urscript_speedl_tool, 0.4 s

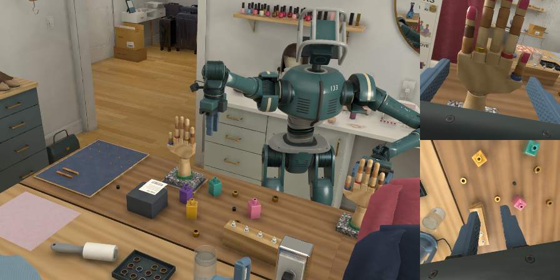R 27 588 1258, 0 100 0, 45 0 89, 29. L 614 769 1272, -52 1 -85, -86 0 52, 104. Base. Camera 960, 1 45 89, 100 -3 0

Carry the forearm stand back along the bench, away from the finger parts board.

speedl(in_tool([0.000, 0.000, 0.000, 0.00, 0.00, 0.00]), a=5) # right
rq_move(188) # right
speedl(in_tool([0.139, 0.024, 0.035, 0.00, 0.01, 0.00]), a=5) # left
rq_move(14) # left
set_base([0.000, 0.000, 0.000])
